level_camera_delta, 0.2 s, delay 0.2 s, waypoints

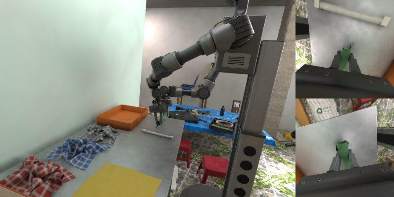R 180 398 1237, 19 98 -8, 92 -21 -33, 23. L 113 397 1066, 20 98 -6, -92 21 34, 24. Base. Camera 452, 2 21 98, 100 -8 0

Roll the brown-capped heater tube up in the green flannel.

R500502501500500498498 L500503500499500498497 B500500500
